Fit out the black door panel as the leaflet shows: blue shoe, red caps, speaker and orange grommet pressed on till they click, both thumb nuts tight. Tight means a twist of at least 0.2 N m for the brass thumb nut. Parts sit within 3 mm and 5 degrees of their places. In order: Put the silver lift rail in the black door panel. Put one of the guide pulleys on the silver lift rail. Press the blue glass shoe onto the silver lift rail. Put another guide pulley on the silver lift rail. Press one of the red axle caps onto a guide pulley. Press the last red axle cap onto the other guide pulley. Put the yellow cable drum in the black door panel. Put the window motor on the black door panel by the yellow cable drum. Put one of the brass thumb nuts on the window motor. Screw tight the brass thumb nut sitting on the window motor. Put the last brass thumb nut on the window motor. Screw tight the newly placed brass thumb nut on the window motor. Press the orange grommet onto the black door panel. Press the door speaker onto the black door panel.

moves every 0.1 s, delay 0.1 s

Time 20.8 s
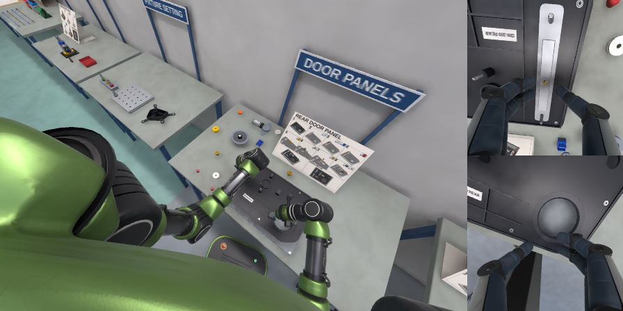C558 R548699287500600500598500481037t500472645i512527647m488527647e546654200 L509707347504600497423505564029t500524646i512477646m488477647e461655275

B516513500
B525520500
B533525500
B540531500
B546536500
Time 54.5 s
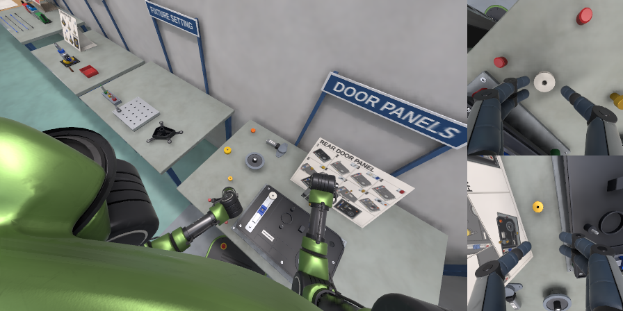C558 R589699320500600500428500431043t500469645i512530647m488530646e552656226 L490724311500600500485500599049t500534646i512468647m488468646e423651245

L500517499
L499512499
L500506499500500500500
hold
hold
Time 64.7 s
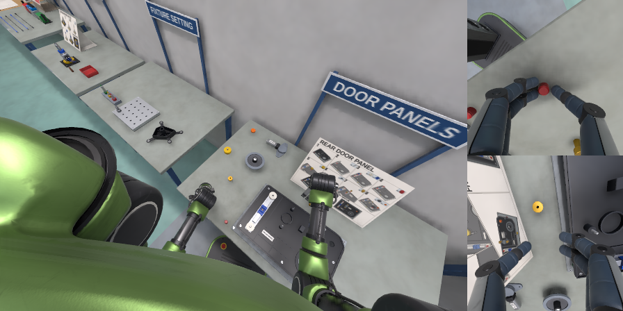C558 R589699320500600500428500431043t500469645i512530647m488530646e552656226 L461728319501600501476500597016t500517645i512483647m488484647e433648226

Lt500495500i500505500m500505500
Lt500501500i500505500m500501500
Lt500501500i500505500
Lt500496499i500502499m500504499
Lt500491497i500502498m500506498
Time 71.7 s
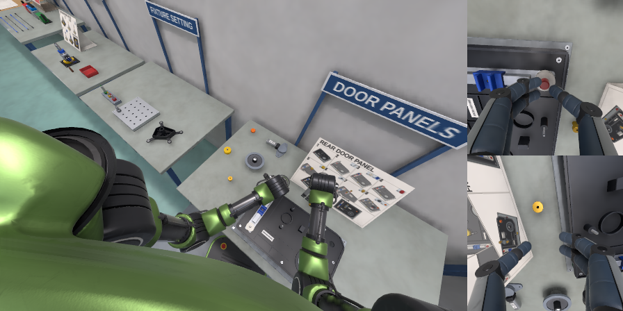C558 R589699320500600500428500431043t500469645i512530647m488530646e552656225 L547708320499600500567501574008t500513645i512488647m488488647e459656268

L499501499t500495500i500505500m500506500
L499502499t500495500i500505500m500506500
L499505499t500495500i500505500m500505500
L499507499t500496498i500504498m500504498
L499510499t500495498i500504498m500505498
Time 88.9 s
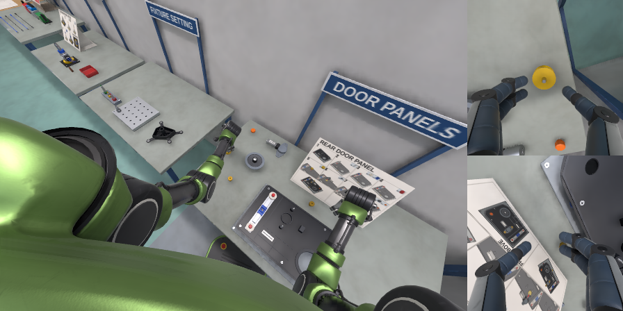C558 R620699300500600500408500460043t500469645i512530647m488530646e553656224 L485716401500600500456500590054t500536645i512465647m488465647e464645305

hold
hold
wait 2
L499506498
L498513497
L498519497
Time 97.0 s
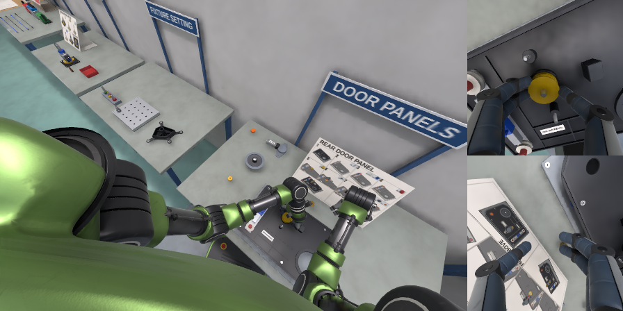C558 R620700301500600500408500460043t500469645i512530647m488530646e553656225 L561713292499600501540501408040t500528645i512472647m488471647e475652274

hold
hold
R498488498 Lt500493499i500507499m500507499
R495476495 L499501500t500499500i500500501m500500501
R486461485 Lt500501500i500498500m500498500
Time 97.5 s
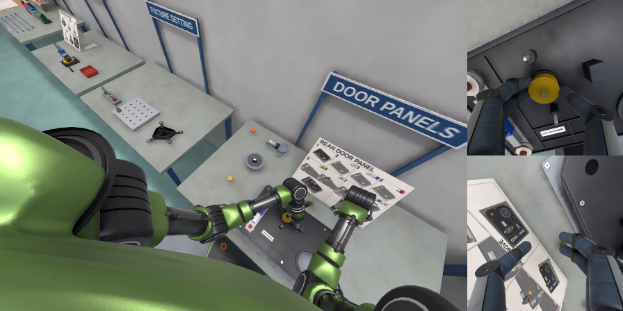C558 R620695300500600500408500460043t500469645i512530647m488530646e553656225 L561714292499600501540502408042t500530646i512472647m488470647e475652274

R476453474 L499500500t500502499i500497500m500497499
R468449465 L498499499t500503499i500495500m500496499
R466450463 L498495499t500504500i500496500m500496500
R472464469 L497486499m500498500
R480480478 L494476500500499500500
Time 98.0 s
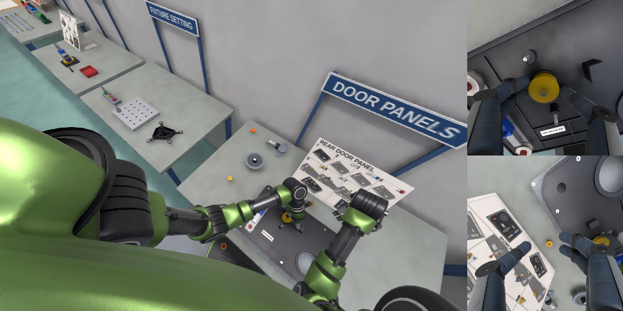C558 R610678289500600501408501460043t500469645i512530647m488530646e547656216 L561713292499600501540501408051t500534645i512467647m488466647e475652274

R489493488 L477471505500494500500t500501500
L456471510500489500500t500501500
L436475515500483500500
L424477516500480499500
L419478517500479500500
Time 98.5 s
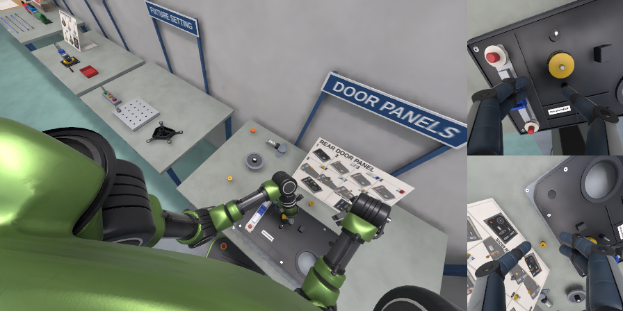C558 R607677286500600500408500460043t500469645i512530647m488530646e545656214 L544702296500600501553501415052t500535645i512466647m488466646e460655269

L418479516500479500500
L418479517500479501500
L419480517500478500500
L422481517500479501500
L427482515500480501500
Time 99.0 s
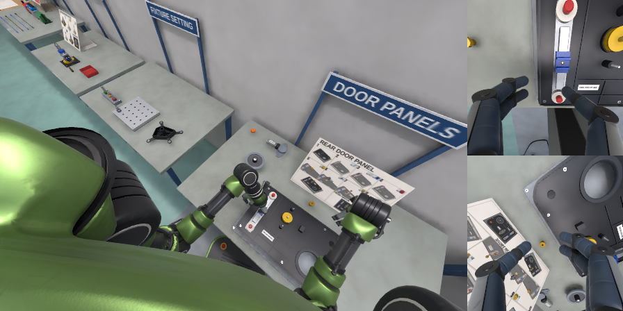C558 R607677286500600500408500460043t500469645i512530647m488530646e546656214 L513694303501600500576499435052t500535645i512466647m488466646e440656254

L440485512500484501500
L455489508500488501500
L473494505501493501500
L486497502
hold
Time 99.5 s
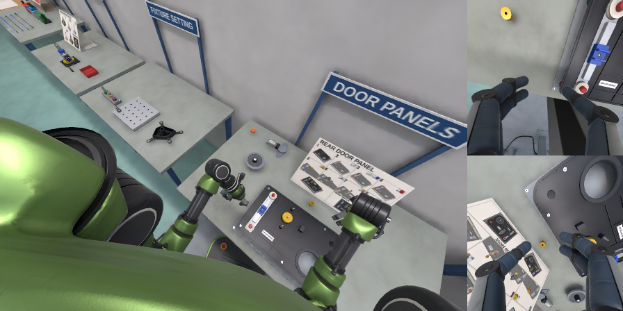C558 R607677286500600500408500460043t500469645i512530647m488530646e546656214 L495689307501600500585500448052t500535645i512466647m488466646e438654244

hold
hold
hold
B504501500
B515506500
B529511500
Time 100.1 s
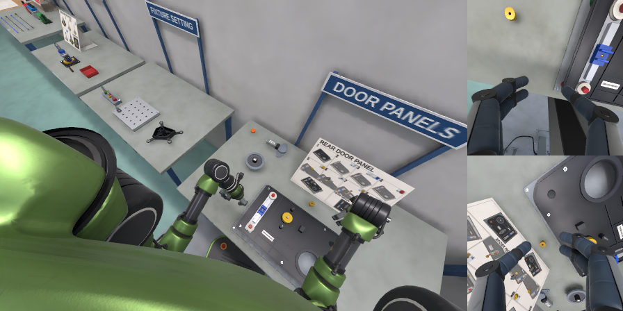C558 R607677287500600501408500460043t500469645i512530647m488530646e546656216 L495689309500600501585501448052t500535645i512466647m488466646e437654245

B540515500
B543515500
B538514500
B524509500
hold
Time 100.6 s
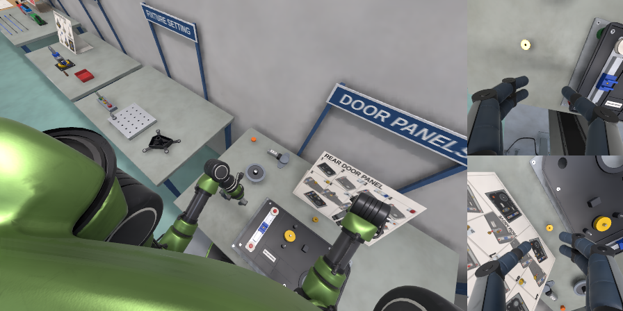C559 R607677283500600499409499460043t500469645i512530647m488530646e545656209 L495690305500600499585500448052t500535645i512466647m488466646e437654238

hold
B499499500
B501500500
B504501500
B506502500
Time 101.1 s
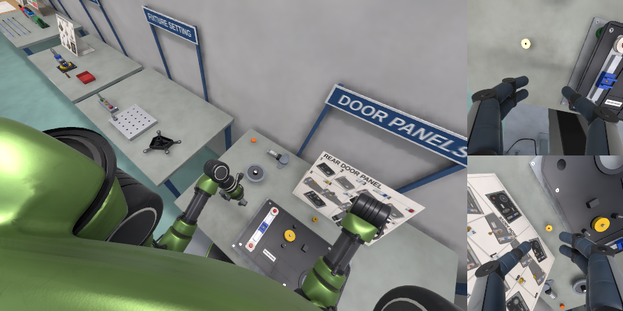C558 R607677287500600500408500460043t500469645i512530647m488530646e546656216 L495689308500600501585501448052t500535645i512466647m488466646e437654245

B507503500
B507503500
B506503500
B507502500
B507503500
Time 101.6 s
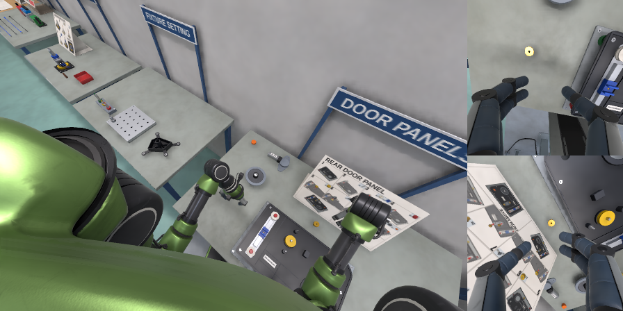C558 R607677286500600500408500460043t500469645i512530647m488530646e546656214 L495689307500600501585500448052t500535645i512466647m488466646e437654244

B509503500
B509504500
B510503500
B510504500
B511504500
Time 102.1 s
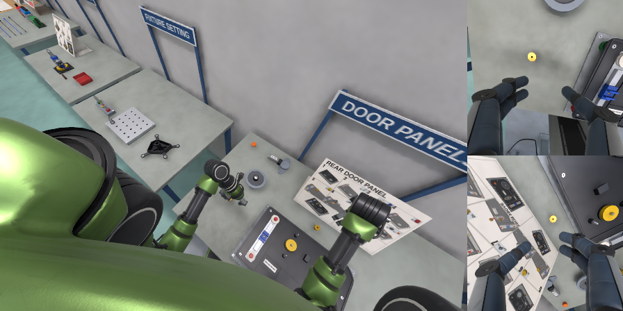C558 R607677286500600500408500460043t500469645i512530647m488530646e546656213 L495689307500600501585500448052t500535645i512466647m488466646e437654243

B511504500
B511503500
B510504500
B510504500
B511504500
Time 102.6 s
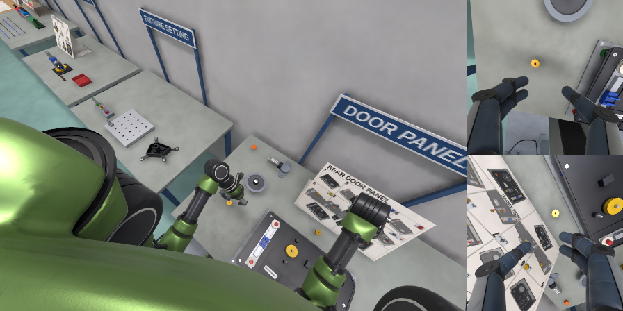C558 R607677286500600500408500460043t500469645i512530647m488530646e545656214 L495689307500600501585500448052t500535645i512466647m488466646e437654243

B511504500
B510504500
B509504500
B509503500
B509503500
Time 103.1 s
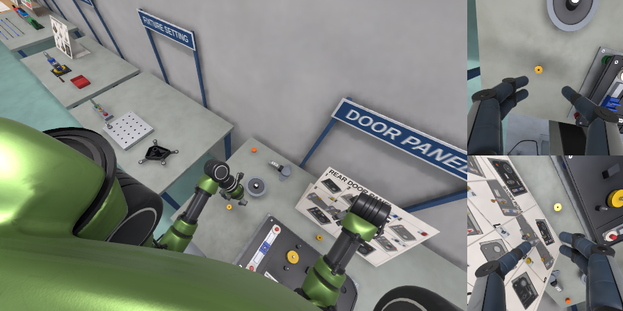C558 R607677286500600500408500460043t500469645i512530647m488530646e546656214 L495689307500600501585500448052t500535645i512466647m488466646e437654244

B509503500
B508503500
B507502500
B506502500
B505502500
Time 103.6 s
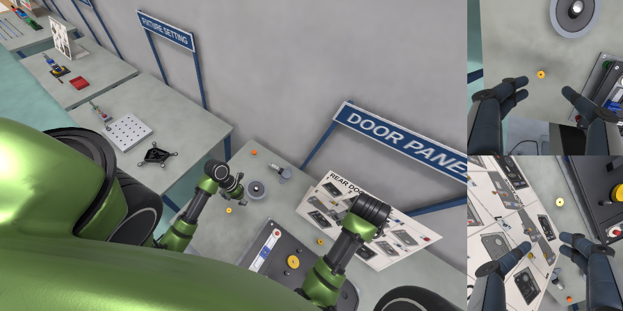C558 R607677286500600500408500460043t500469645i512530647m488530646e546656214 L495689307500600501585500448052t500535645i512466647m488466646e437654243

B504502500
B504501500
B503501500
hold
hold
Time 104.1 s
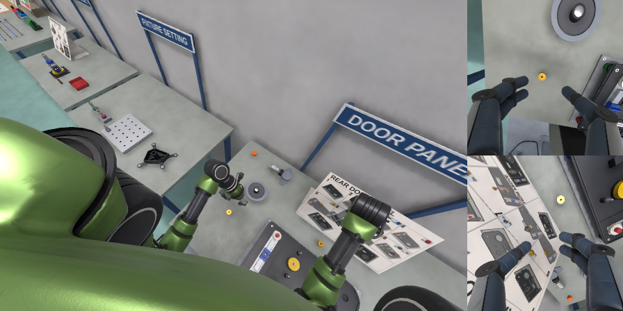C558 R607677286500600500408500460043t500469645i512530647m488530646e546656214 L495689307500600501585500448052t500535645i512466647m488466646e437654244

hold
hold
hold
hold
hold
hold
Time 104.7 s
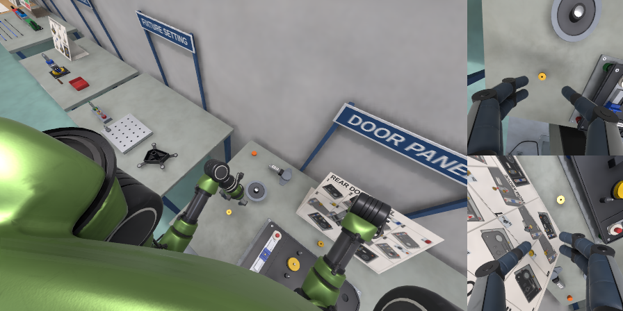C558 R607677286500600500408500460043t500469645i512530647m488530646e546656214 L495689307500600501585500448052t500535645i512466647m488466646e437654244

hold
hold
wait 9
L499502499
R499498499e502507503 L499506499e500506500
Re504513506 L499512499e500512500
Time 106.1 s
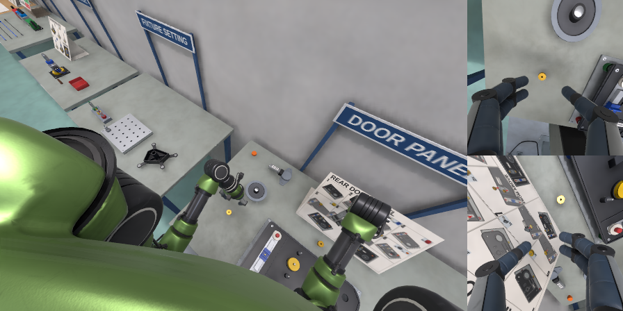C558 R607677286500600500408500460043t500469645i512530647m488530646e546656214 L495690307500600501585500448052t500535645i512466647m488466646e437654244

Re506520508 L500517499e500519501
R500499499e507522510 L500519499e500521501
R500500499e507522510 L500520500e500521501
Re507520510 L500518500e500519500
L499514499e500515500
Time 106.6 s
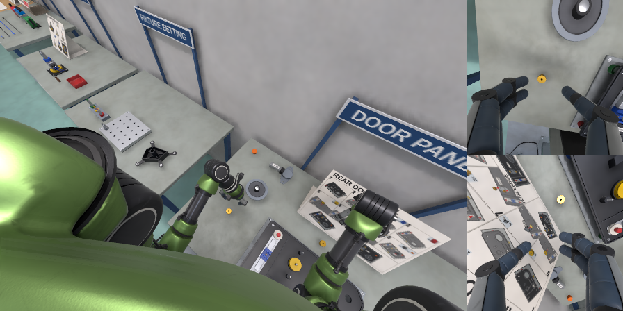C558 R607670286500600500408500460043t500469645i512530647m488530646e548657218 L495689307500600501585500448052t500535645i512466647m488466646e437655244

L499508499
hold
hold
hold
R491501500501507499500 Lt500495500i500505500m500505500
R481501500503515498500
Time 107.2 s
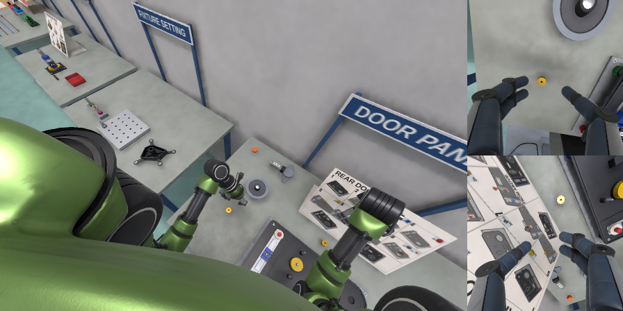C558 R607666286500600500408500460043t500469645i512530647m488530646e549656219 L495689307500600501585500448052t500535645i512466647m488466646e437654244

R466501500506527498500 Li500505500m500505500
R455502500510537498500 Lt500495500i500505500m500505500
R449503502517545500500 Li500503500m500503500
R447506506524548502500 Lt500498500i500503500m500503500
R450509514530550505500 Lt500496499i500504499m500503499
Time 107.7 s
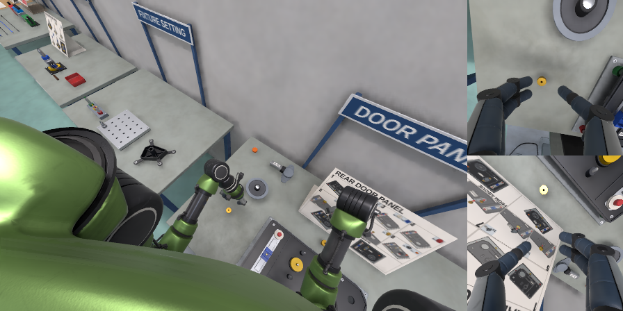C558 R593668287504599512400504503043t500469645i512530647m488530646e547655208 L495689307500600501585500448038t500528645i512473647m488473647e438654244

R454514524534549509500 Lt500491497i500508498m500508498
R460520536534548514500 Lt500500501i500499500m500500501
R466526547533547518500 Lt500503501i500498501m500498501
R471531557528545523500
R475533564523543527500
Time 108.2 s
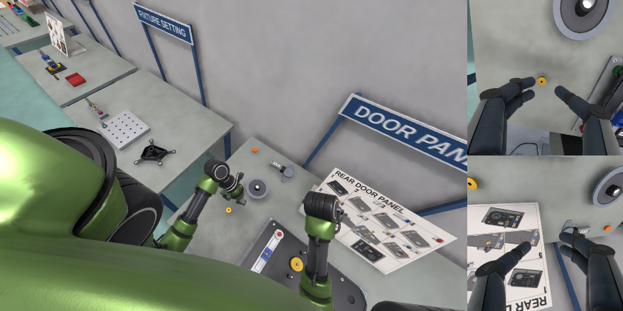C558 R575676303512584552429470564043t500469645i512530647m488530646e550655205 L495689307500600501585501448034t500526645i512475647m488475647e438654244

R478534569518540531500
R480535571513538532500
R482536572508537531500
R483536572504537529500
R484536572499537525500
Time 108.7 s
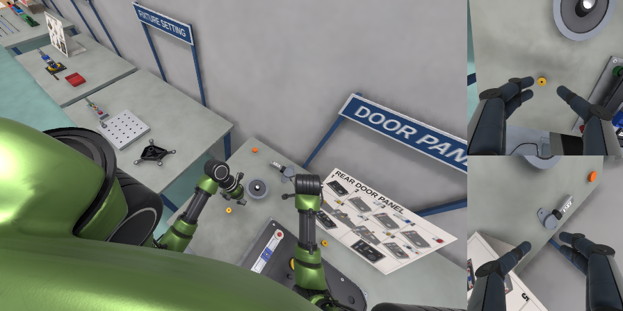C558 R566690331512579561489440579043t500469645i512530647m488530646e552656227 L495689307500600501585501448036t500527645i512474647m488474647e437654244

R486536572494537521500
R487534570487537517500
R488531566482535515500
R490523553479529513500
R493515539479521511500
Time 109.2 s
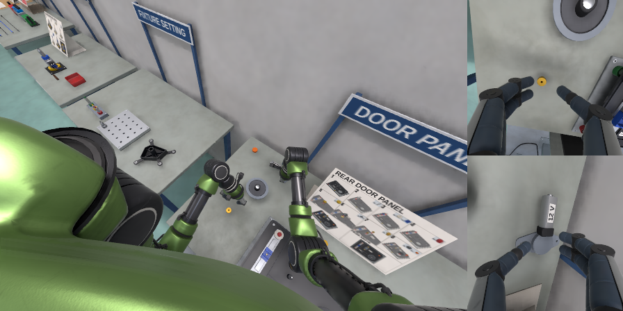C558 R562703356518589542538454580043t500469645i512530647m488530646e554647264 L495689307500600501585501448036t500527645i512474647m488474647e437654244

R496508522484513508500
R498503511490507505500
R499501504495504503500
hold
R500499501499501501500
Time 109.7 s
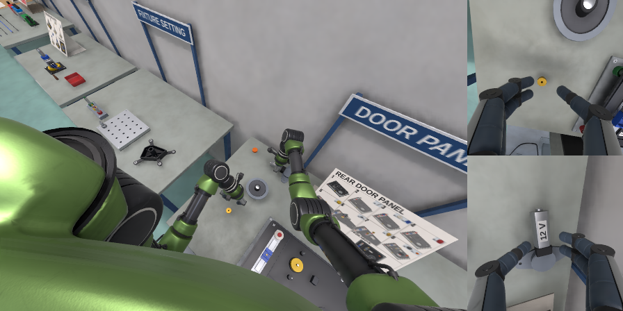C558 R560707363515596522555473579043t500469645i512530647m488530646e555637279 L495689307500600501585500448036t500527645i512474647m488474647e437654243

hold
hold
hold
hold
hold
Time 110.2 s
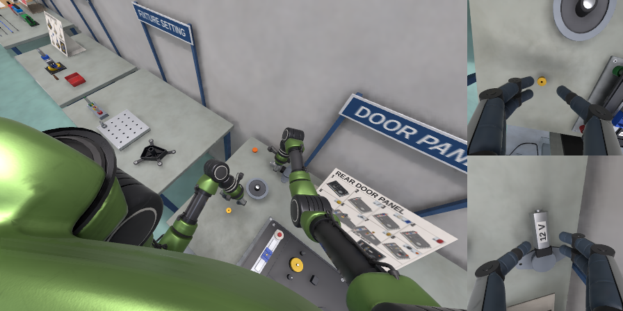C558 R560707364515597521555474579043t500469645i512530647m488530646e555636280 L495689307500600501585500448036t500527645i512474647m488474647e437654243

hold
L501500498
R500499498
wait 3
R502506500
R503512500500501500500
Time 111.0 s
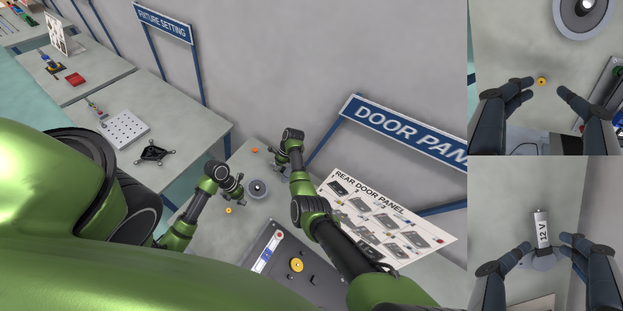C558 R560707363515597521555474579043t500469645i512530647m488530646e555636280 L495689307500600501585500448036t500527645i512474647m488474647e437654243

R503518500
R502520500
R501519500
R500517499
R500512498
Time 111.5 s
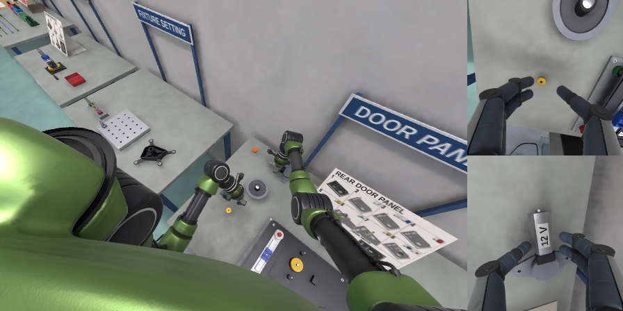C558 R561714364515597521556474579043t500469645i512530647m488530646e556634283 L495689307500600501585500448036t500527645i512474647m488474647e437654243

hold
hold
hold
hold
Rt500503501i500496500m500496500
Rt500504500i500495500
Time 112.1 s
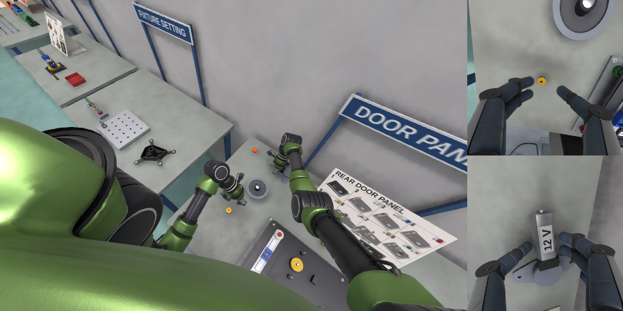C558 R561716364515597521556474579042t500471645i512530647m488530646e556633283 L495689307500600501585500448036t500527645i512474647m488474647e437654243

Ri500495500m500496500
Rt500504500i500495500m500496500 L501499499
Rt500504500i500495500m500496500
Rt500499500i500499499m500501500
Rt500512496i500489497m500490497
Rt500526489i500479492m500479493
